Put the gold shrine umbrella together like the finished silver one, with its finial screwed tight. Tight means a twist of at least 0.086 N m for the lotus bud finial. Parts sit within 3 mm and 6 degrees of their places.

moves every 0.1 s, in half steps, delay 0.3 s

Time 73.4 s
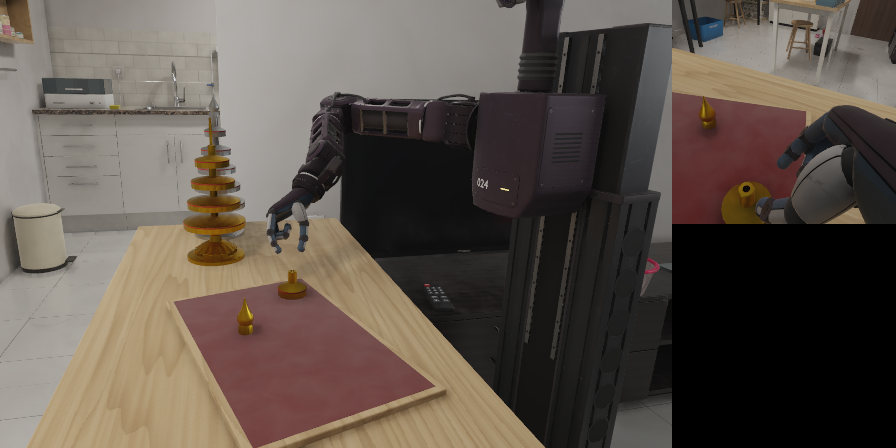C516 R482575465517582446404500471017t512519604i513560605m506536563r492534555l482533550e504521560

R509532476
R507526481
R505518487
hold
R503502497
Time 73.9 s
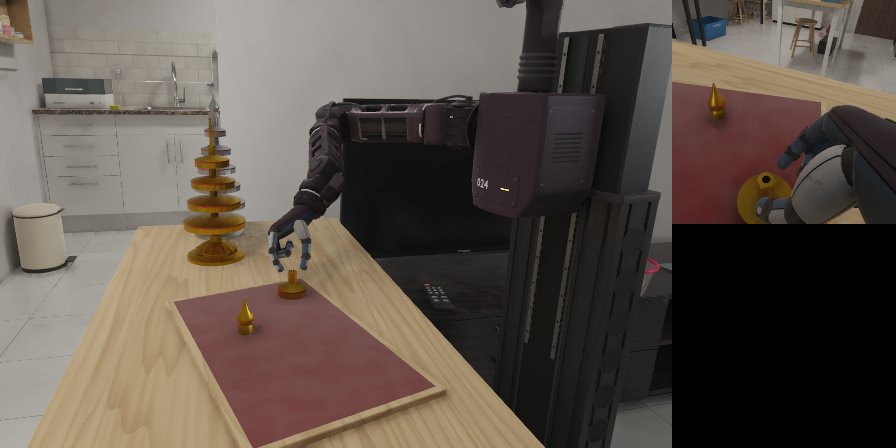C516 R484582460517582445405500470017t512519604i513560605m506536563r492534555l482533550e502527555

hold
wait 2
Rt500505500i500496500
hold
Rt500505500i500496500
Rt500504500i500496500
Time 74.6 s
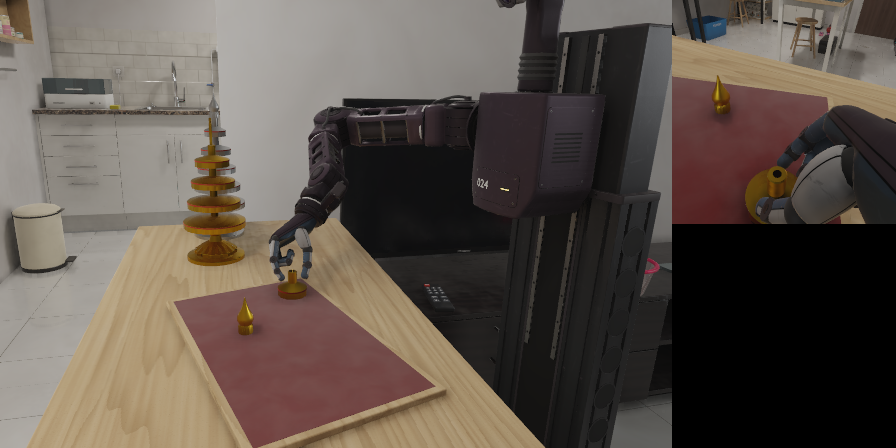C516 R484585458517582445405500470017t512519604i513560605m506536563r492534555l482533550e502529553

Rt500504500i500496500
Rt500504500i500496500
Rt500504500i500496500
Rt500504500i500499500
Rt500503499i500496499m500500499
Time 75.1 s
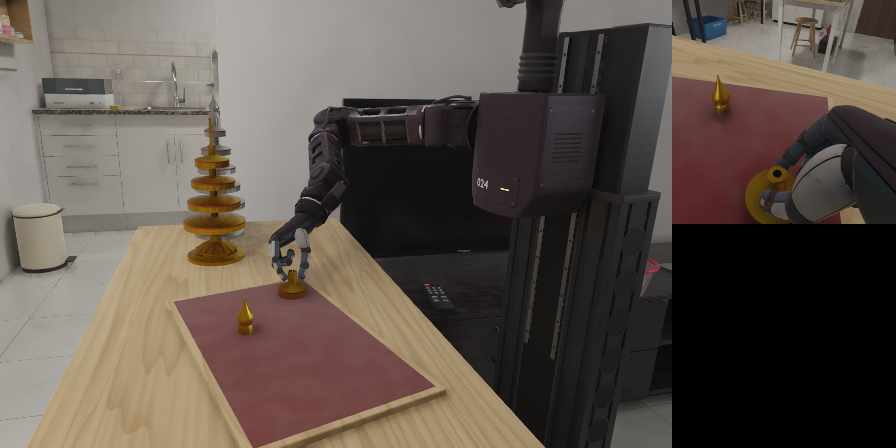C516 R484585458517582445405500470007t512525604i513554605m506536563r492534555l482533550e502529553

Rt501508497i501492497m500500497r500500498l500500498
Ri502491497
Rt501509497i502491497m500500497r500500497
Ri501492498m500500497l501500498
Rr500500498
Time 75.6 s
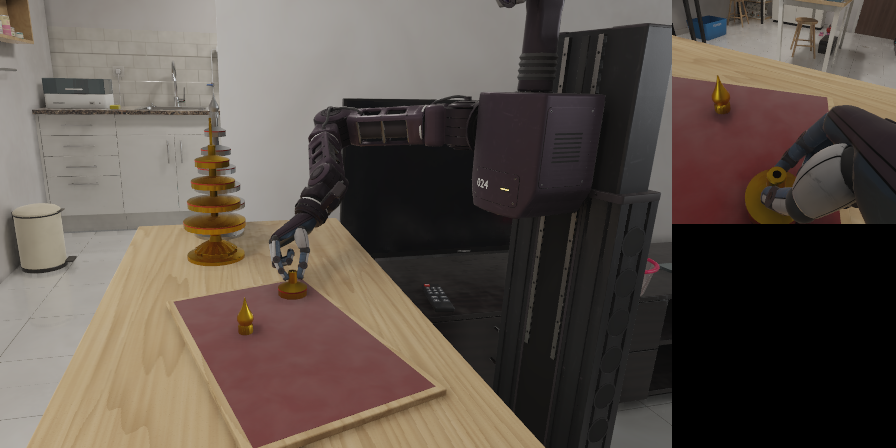C516 R484585458517582445405500470004t513528604i513552605m506537561r492534554l482533549e502529553

Rm500500497r499500498l501500498
R502496501
R502488501m500500497r500500498l500500498e500488500
R500478500e499476502
R497460501m500500498r500501498l500500498
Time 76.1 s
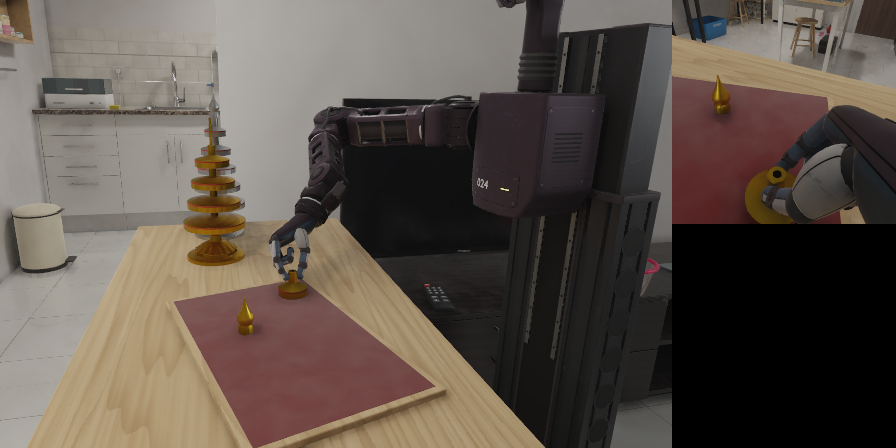C516 R484585458517582445405500470003t512528604i513552605m506537557r492534551l483533546e502529553

R495444509
R483424522
R475412533500502500500i501491497m500501499r500501499l500501499
R465404542500506500500
R458400550500508500500
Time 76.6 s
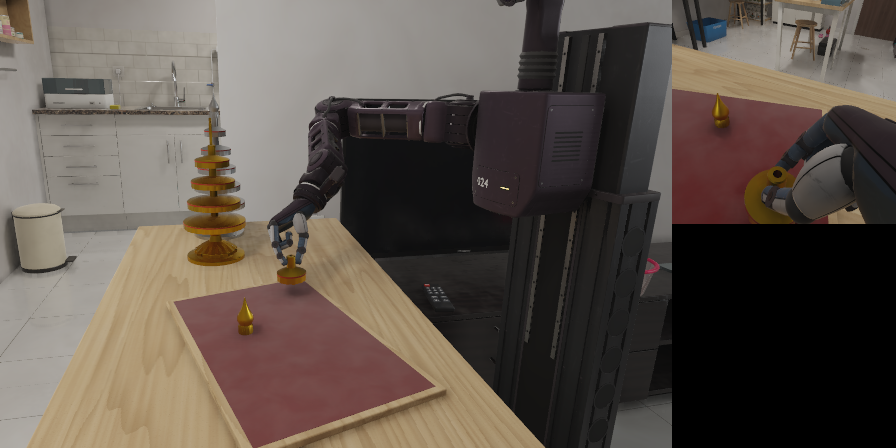C516 R483576459517582445405500470003t513528604i513552605m506537554r492535549l482533544e502523555

R453398553500510500500
R453398553500512500500r499501499l500501500
R451398550502514501500e529460530
R449396549502514501500e526462522
R450396548500514500500e522464515
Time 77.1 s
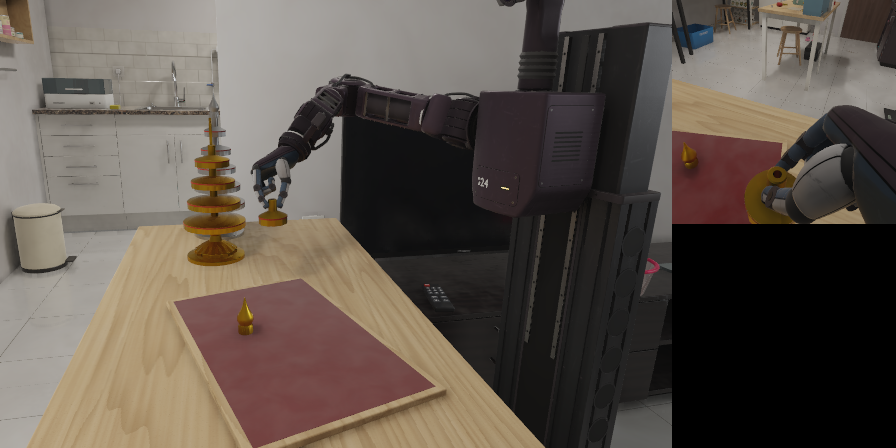C516 R473553471514582444403500476004t513528604i513552605m506538553r492535548l482534543e508510565

R450396548500514500500e517472511
R451398550500514500500
R449400551502514501500
R447404557502514501500
R445412561501512503500
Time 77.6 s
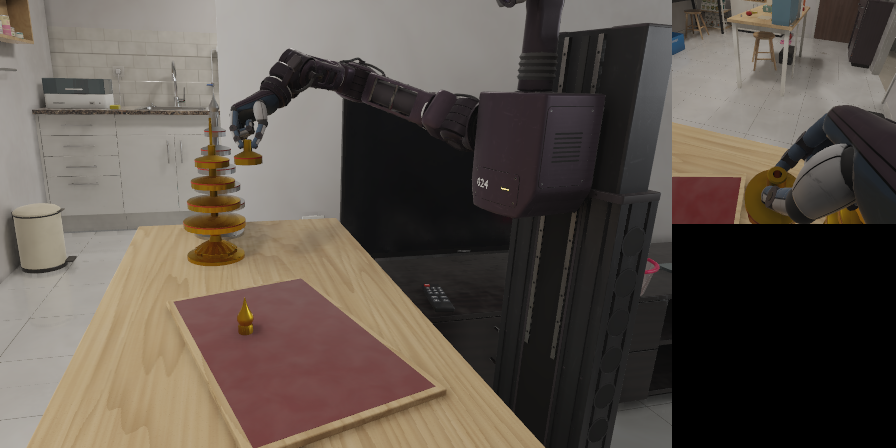C516 R460528483507582443401500488004t513528604i513552605m506538553r491536547l482535543e514502570

R445428567499510502500
R446446570499510502500
R448472570
R457494565e499500502
R467514554
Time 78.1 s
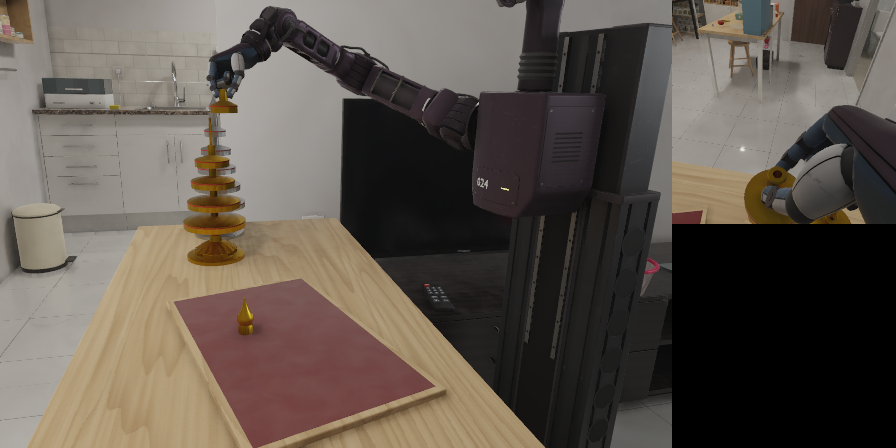C516 R447507499502582442400500497004t513528604i513552605m506538553r491536547l482535543e515497569

R476522540
R487526523
R496520509
R502512501
hold
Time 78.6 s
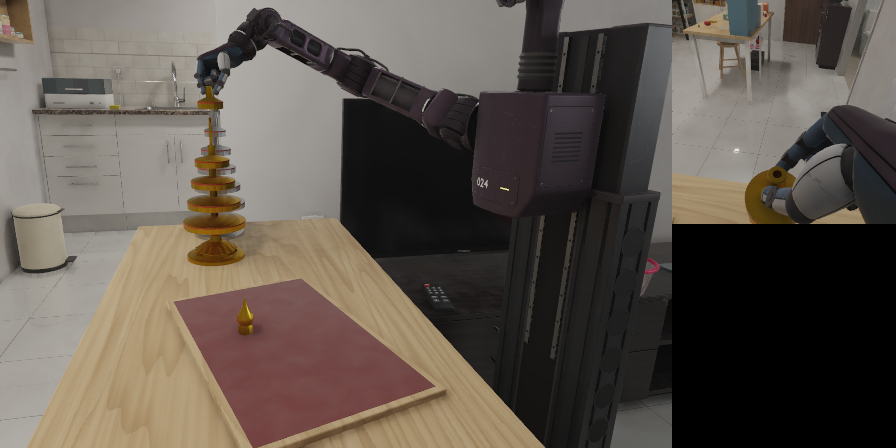C516 R438508512500582442400500499004t513528604i513552605m506538553r491536547l482535543e515498569

hold
hold
hold
R503500497
R503502497
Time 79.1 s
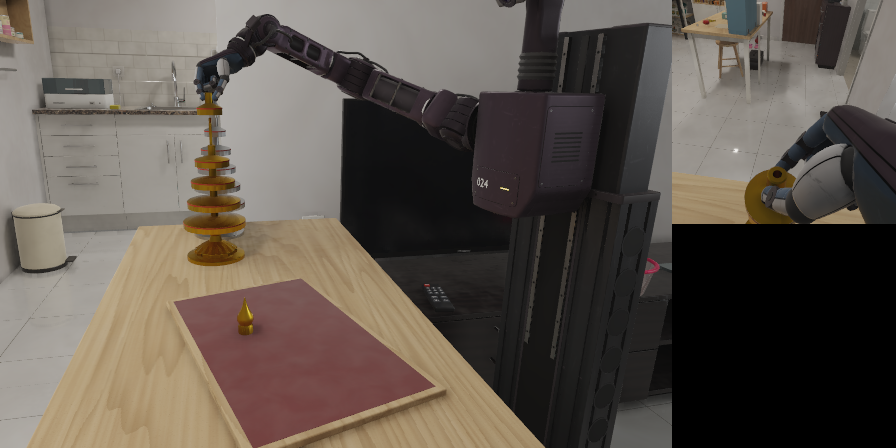C516 R437510513500582442400500500004t513528604i513552605m506538553r491536547l482535543e515500570

R503506497
R503510499
R503512499
R501510498
R501506498
R503502499
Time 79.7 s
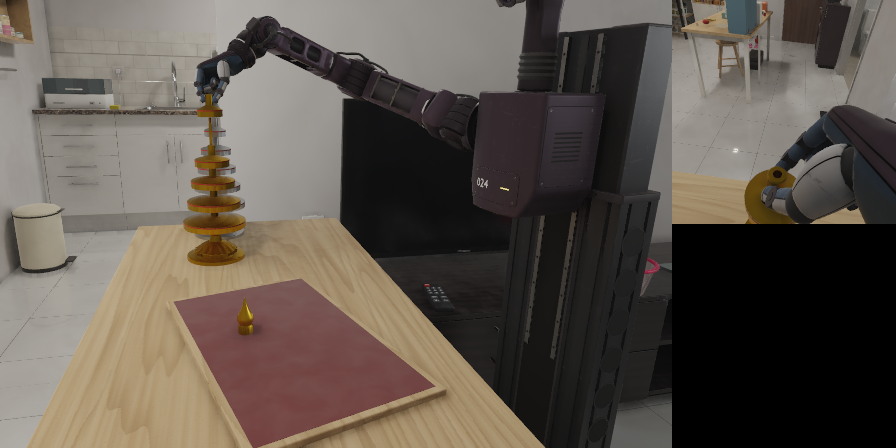C516 R437511513500582443400499500004t513528604i513552605m506538553r491536547l482535543e516500571

hold
hold
hold
R503506499
R503516497
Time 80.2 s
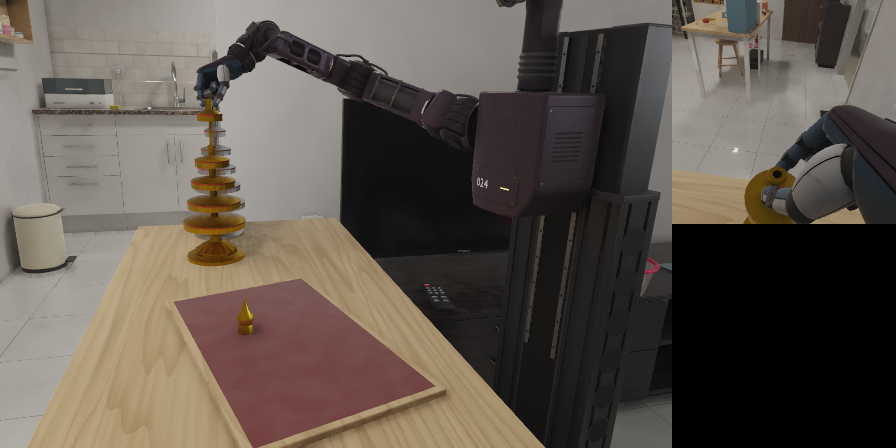C516 R437513513500582442400500500004t513528604i513552605m506538553r491536547l482535543e516501571

R503532497
R503540499
R503544499
R503538499
R503530499
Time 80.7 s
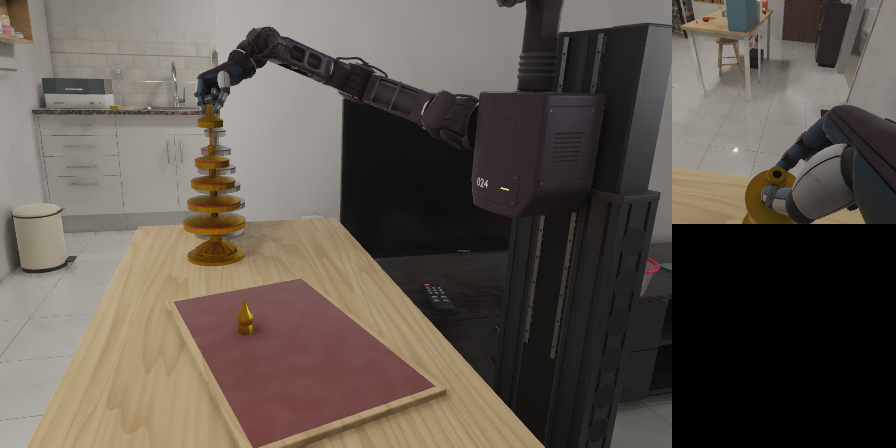C516 R438518513500582442400500500004t513528604i513552605m506538553r491536547l482535543e516502572

R501520498
R503510499
hold
hold
hold
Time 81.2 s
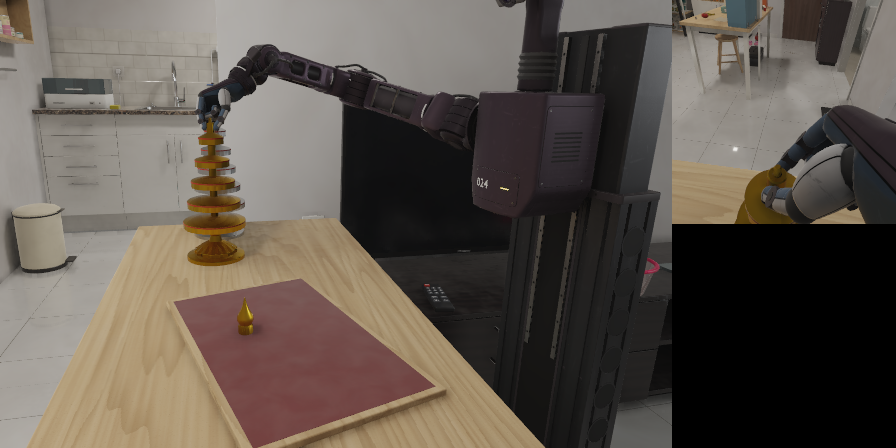C516 R437525513500582442400499500004t513528604i513552605m506538553r491536547l482535543e516506574

Rt501506498i501493498
Rt500502500i500498500
Rt500499500i500501500
Rt500497500i500503500
Rt500496500i500504500
hold
Rt500497500m500499503r500500501l500499502
Rt500497500i500501500m500500505r500498505l500499503
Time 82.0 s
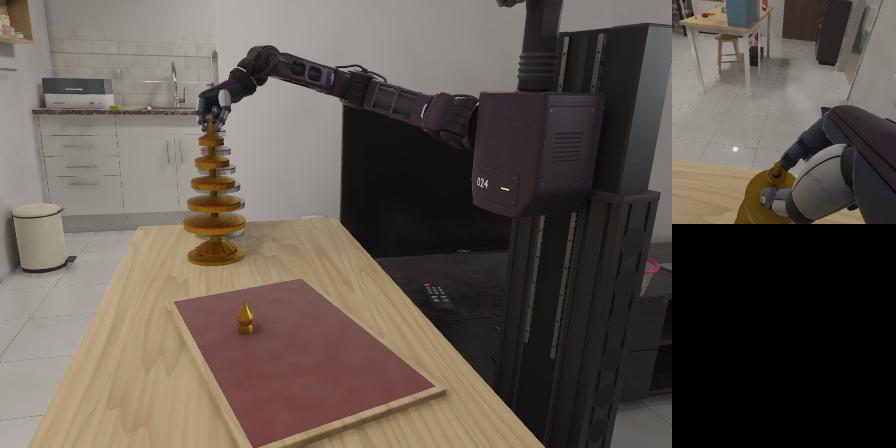C516 R438526513500582442400499500006t512526604i513553605m506538553r491536547l482535543e516506574

Ri500501500r500499503
Rm499501504r500498505l501499504
Rm499500502r500499504
Rm500500502l501499503
Rm500500502
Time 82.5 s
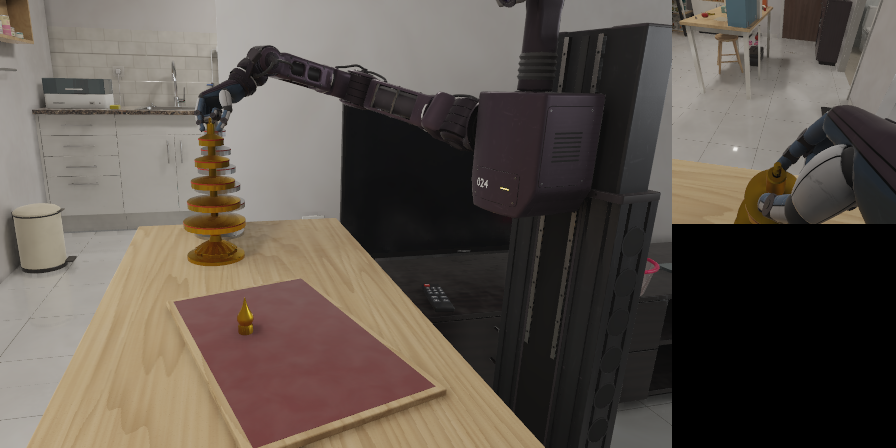C516 R438526513500582442400500500013t512522604i513557605m506537557r491535551l481534546e516506574

Rr500500501l500500501
hold
Rm500500501
R501496503t501493500i500507500
R501490509
R502476511t500494500m500499501
R504458508
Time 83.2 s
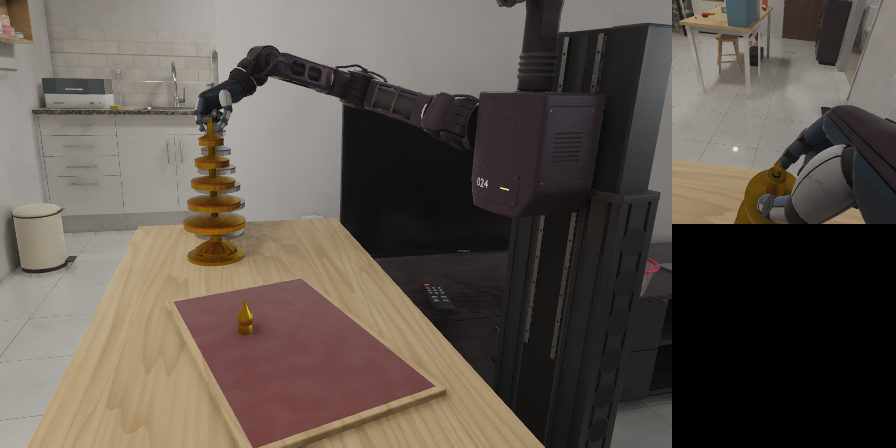C516 R438526513500582442400500500014t512521604i513558606m505537561r491534555l482533550e516506574

R505448491
R506450468
R508462443
R514478422e485468467
R518502406504500501500
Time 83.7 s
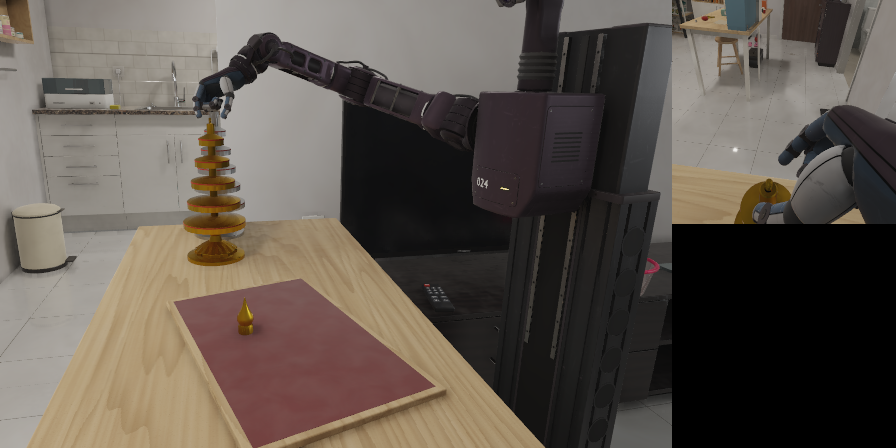C516 R438518514500582442400499500023t513514604i513564606m505537562r491534555l482533550e516504574

R522526395508496501500
R526546390512492502500
R528558391518488504500
R530568396521484506500
R533572401524484505500
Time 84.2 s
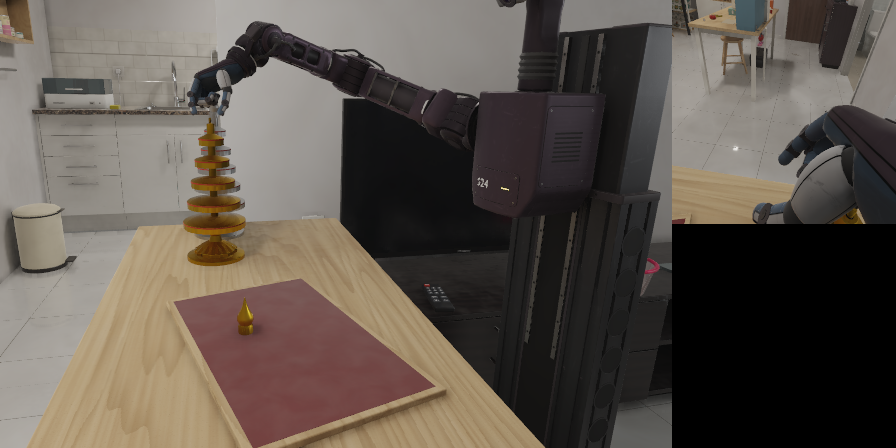C516 R441517493500584445400499498023t513514604i513565606m505537562r491534555l482533550e512498565

R534576404524482505500e473492428
R534578404526482505500
R535578406527480508500
R537582407528480506500
R538582410528482506500
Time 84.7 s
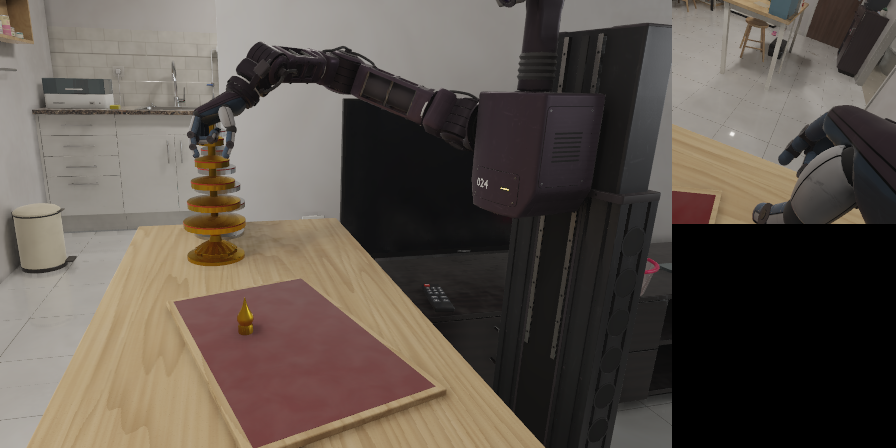C516 R448535469503593462401497485023t513514604i513565606m505537562r491534555l482533550e505496550

R540582410526482505500
R542580411525482507500
R543578414523484507500
R543572420519486505500
R541564426516490504500
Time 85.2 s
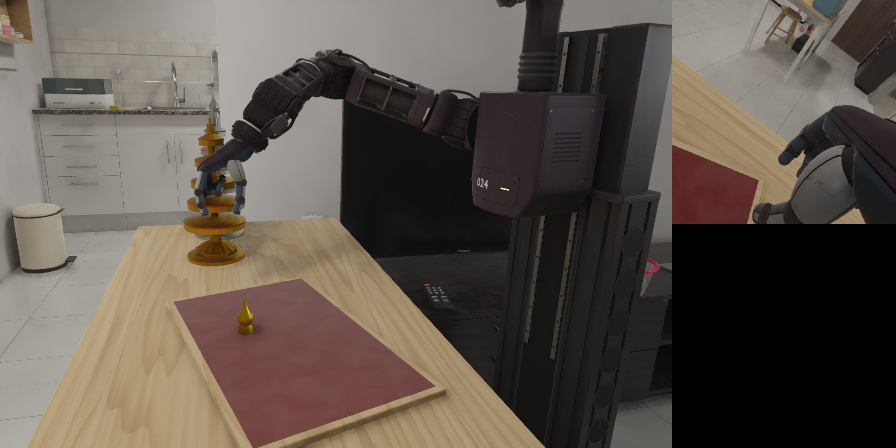C516 R456555448503599485405498468023t513514604i513565606m505537562r491534555l482533550e500498527

R534554438509492504500
R527544450507494503500
R522534463e503536463
R516526474
R510516485
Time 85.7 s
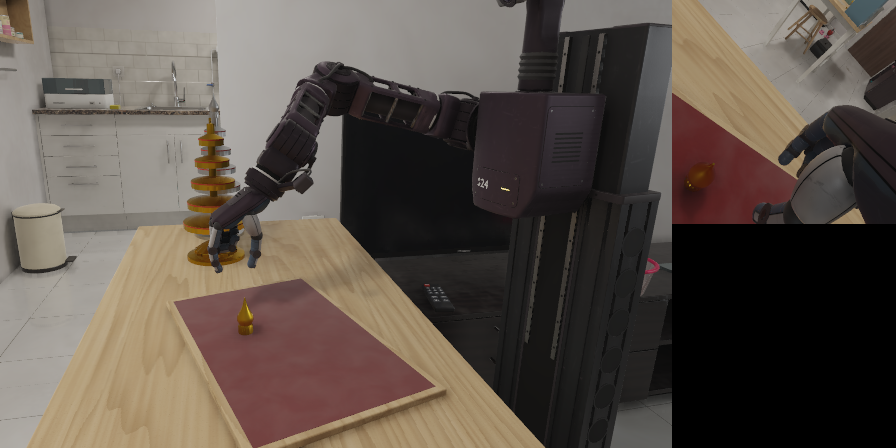C516 R465572430501600499409500459023t513514604i513565606m505537562r491534555l482533550e500506505

hold
R503500497
hold
hold
R503506497
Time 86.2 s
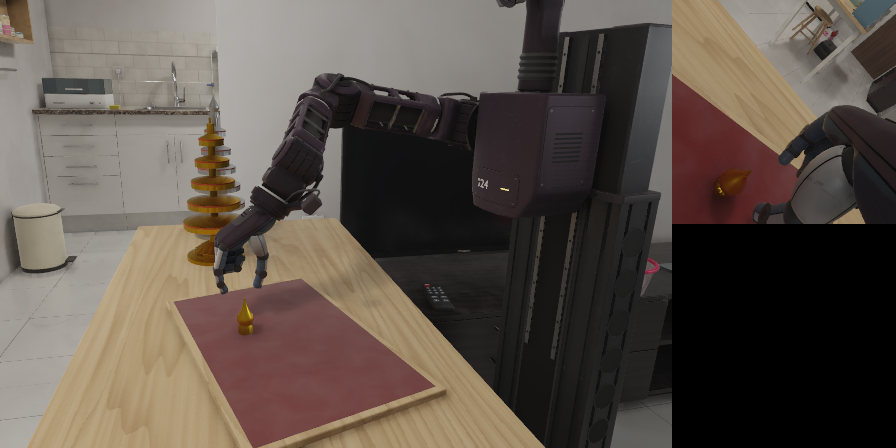C516 R467576426500600500409500458023t513514604i513565606m505537562r491534555l482533550e501511500

R505514493
R506526489
R509534486
R510536485499500502500
R510534485
R507526488
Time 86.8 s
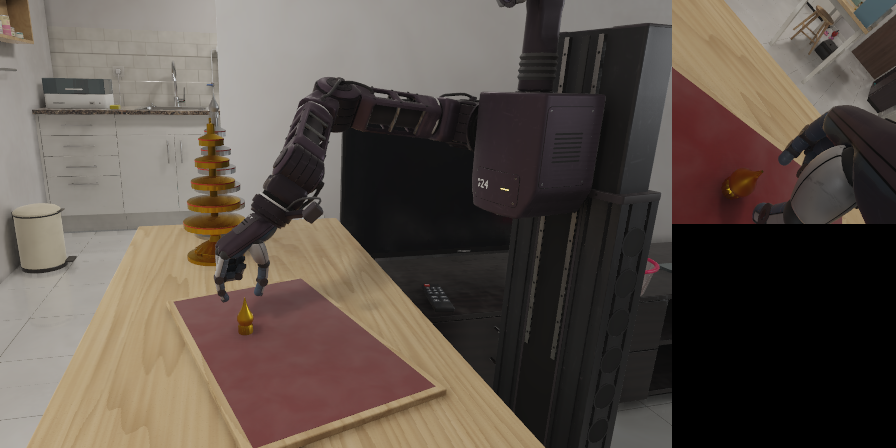C516 R468580424501600500409501458023t513514604i513565606m505537562r491534555l482533550e501513498

R505518491
hold
hold
R502500501
hold
